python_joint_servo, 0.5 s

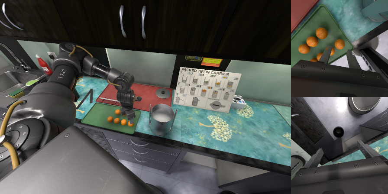R joints -5 132 -6 120 -57 30 128, 355 -524 328, 0 0 -100, 0 100 0, 110. L joints 98 52 -123 125 -65 -10 -51, 397 345 82, 0 0 -100, -51 -86 0, 48. Torso joints 803. Base. Head 33 44. Camera 119 45 663, 61 39 -69, 54 -84 0
right.servo_j([-0.084, 2.305, -0.103, 2.086, -0.998, 0.527, 2.237])
right.gripper.move(0.110)
left.servo_j([1.719, 0.902, -2.151, 2.180, -1.135, -0.180, -0.898])
left.gripper.move(0.048)
torso.move(0.803)
base.move(0.000, 0.000, 0.000)
head.move(0.570, 0.768)

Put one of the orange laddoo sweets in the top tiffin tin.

right.servo_j([-0.086, 2.306, -0.102, 2.085, -0.998, 0.527, 2.237])
left.servo_j([1.695, 0.896, -2.154, 2.162, -1.122, -0.195, -0.911])
